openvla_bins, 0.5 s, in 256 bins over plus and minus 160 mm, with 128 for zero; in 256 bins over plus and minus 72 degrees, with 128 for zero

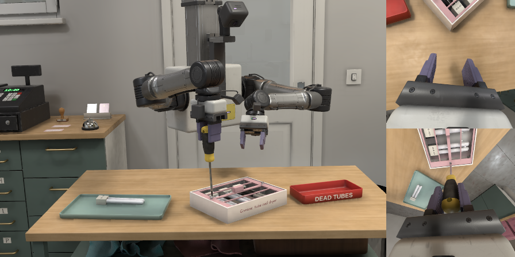R 45 22 1266, 4 98 19, 65 12 -75, 31. L 206 54 1594, -16 87 -46, -96 -3 28, 56. Base. Camera 496, -3 -98 -19

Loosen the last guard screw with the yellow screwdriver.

129 128 129 132 228 148 58 128 128 128 128 128 128 153 128 128 128
